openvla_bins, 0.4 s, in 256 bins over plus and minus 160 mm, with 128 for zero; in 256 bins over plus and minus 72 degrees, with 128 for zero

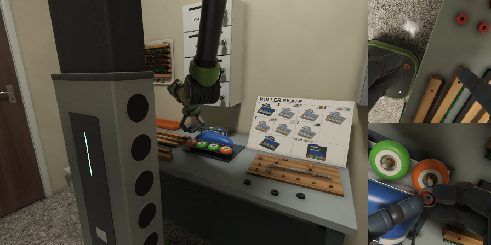R 39 50 1034, 2 97 26, -99 0 10, 9, tips 0 -15 129, 12 12 130, -12 11 130. L -417 -12 1095, 3 97 26, 36 -25 90, 65, tips 0 42 146, 12 -40 147, -12 -41 146. Base. Camera 426, -3 -97 -26

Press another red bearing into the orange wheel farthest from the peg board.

127 135 130 127 130 120 0 128 128 128 128 128 128 128 128 128 128 128 128 128 128 128 132 128 128 128 128 128 128 128 128 128 128 128 128
